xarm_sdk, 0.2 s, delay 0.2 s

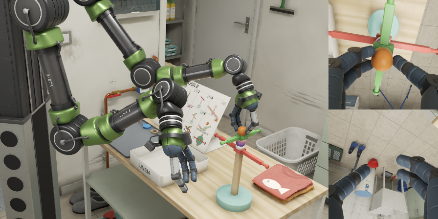R 513 -377 376, 35 -15 -92, 19 98 -9, 38, tips 0 -28 145, 12 27 147, -12 27 146. L 689 80 325, 0 1 -100, 71 -70 -1, 25, tips 0 21 145, 12 -20 146, -12 -21 146. Base. Camera 549 -1253 964, -11 91 -40, 99 13 3
right.set_servo_cartesian([513.0, -376.8, 376.5, -174.6, 21.7, 170.9])
right.set_gripper_position(259)
right.move_thumb(0.0, -28.3, 145.4)
right.move_index(11.5, 27.2, 146.6)
right.move_middle(-11.5, 27.2, 146.5)
left.set_servo_cartesian([688.6, 79.6, 325.5, -179.5, -0.1, 45.5])
left.set_gripper_position(165)
left.move_thumb(0.0, 21.2, 144.6)
left.move_index(11.5, -19.9, 146.2)
left.move_middle(-11.5, -20.9, 146.2)
base.move(0.0, 0.0, 0.0)

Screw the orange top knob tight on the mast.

right.set_servo_cartesian([513.3, -376.5, 376.5, -174.6, 21.7, 170.9])
right.set_gripper_position(258)
right.move_thumb(0.0, -28.4, 145.4)
right.move_index(11.5, 26.5, 146.5)
right.move_middle(-11.5, 27.4, 146.5)
left.set_servo_cartesian([688.0, 79.1, 325.7, -179.7, 0.2, -16.3])
left.set_gripper_position(64)
left.move_thumb(0.0, 14.5, 142.6)
left.move_index(11.5, -14.6, 144.6)
left.move_middle(-11.5, -13.9, 144.4)
base.move(0.1, 0.0, 0.0)
